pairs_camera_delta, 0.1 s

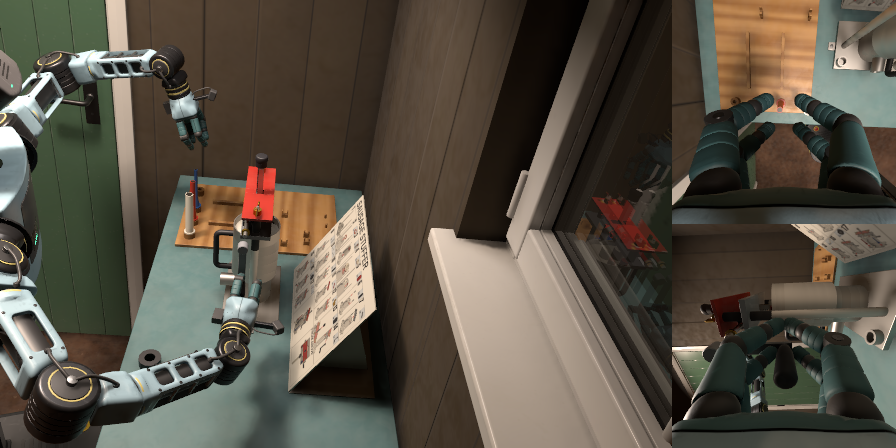R -185 131 1336, 7 -55 83, -15 82 56, 0, tips 18 -6 130, 19 7 130, -19 16 131, -19 -15 131. L -364 -221 1649, 22 78 58, 8 58 -81, 20, tips 19 18 131, 19 -18 131, -19 -18 131, -19 18 131. Base. Camera 1870, 13 -81 -57

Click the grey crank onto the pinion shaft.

R: position x=+0 y=-14 z=+15 rotation rx=+2.1 ry=+1.0 rz=+0.2 thumb thumb_x=+0 thumb_y=+2 thumb_z=-1 index index_x=+0 index_y=-4 index_z=-2 middle middle_x=+0 middle_y=-5 middle_z=-2 ring ring_x=+0 ring_y=+5 ring_z=-1 | L: position x=+0 y=+0 z=+0 rotation rx=-0.1 ry=+0.0 rz=-0.1 grip=+1 thumb thumb_x=-1 thumb_y=+0 thumb_z=+0 index index_x=+0 index_y=+0 index_z=+0 middle middle_x=+0 middle_y=-1 middle_z=-1 ring ring_x=+0 ring_y=+0 ring_z=+0 | base forward=+0 left=+0 turn_left=+0.0
